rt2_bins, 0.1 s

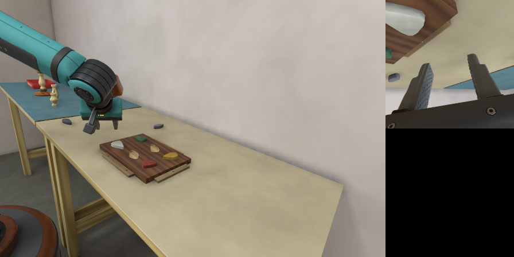R 444 -208 76, 41 52 -75, -79 61 -1, 46. Camera 105 -822 327, 76 56 -34, 62 -78 9

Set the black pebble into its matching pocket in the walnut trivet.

0 128 147 128 127 127 140 148
